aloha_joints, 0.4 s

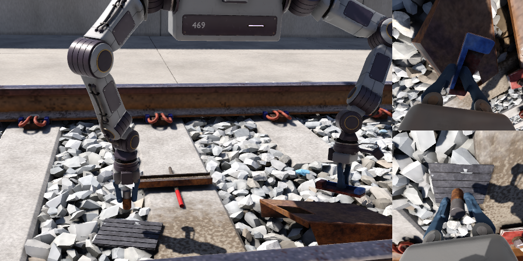R joints 55 36 21 95 -1 33 -42, 103 -287 116, -1 0 -100, -1 100 0, 24. L joints 40 67 79 103 21 30 -35, 232 314 186, 18 -4 -98, 61 -78 15, 7. Torso joints 13. Base. Camera 1259 -336 737, -92 20 -34, 20 98 3
[0.694, 1.170, 1.370, 1.793, 0.372, 0.515, -0.608, 0.09, 0.953, 0.629, 0.372, 1.661, -0.023, 0.573, -0.737, 0.33, 0.013, 0.000, 0.000, 0.000]

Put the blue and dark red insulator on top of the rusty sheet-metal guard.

[0.687, 1.150, 1.365, 1.754, 0.356, 0.497, -0.617, 0.01, 0.937, 0.615, 0.382, 1.618, -0.018, 0.546, -0.726, 0.00, 0.013, 0.000, 0.000, 0.000]
